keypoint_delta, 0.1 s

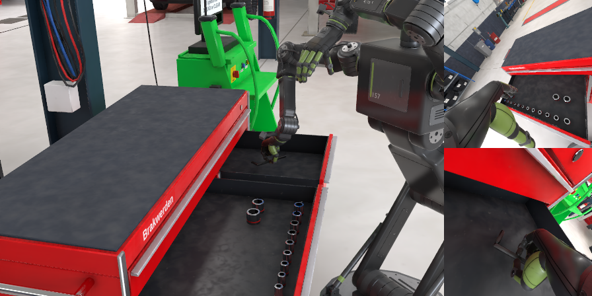R 169 879 1938, 0 100 1, -46 -1 89, 0, tips 18 35 107, 20 55 108, 6 45 63, -10 43 56, -22 42 51. L 260 386 1465, 0 100 0, 87 0 50, 96, tips 15 12 123, 21 -106 124, 4 -106 125, -13 -107 122, -28 -104 102. Camera 1606, -1 38 92, 100 3 0

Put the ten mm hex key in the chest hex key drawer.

R499521499498499505502500497t501507497i500492495m500500500r500499500l501499501 L501500500499500500499499500
